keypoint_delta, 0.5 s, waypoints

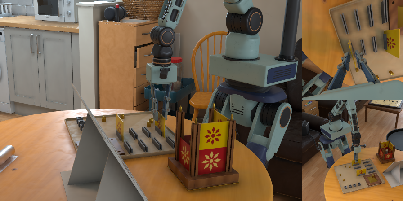R 42 457 1352, 0 100 0, -95 0 -32, 22. Base. Camera 535, 1 29 96, 100 -2 0

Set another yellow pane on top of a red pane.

R501500500478500493520500508 B500500500
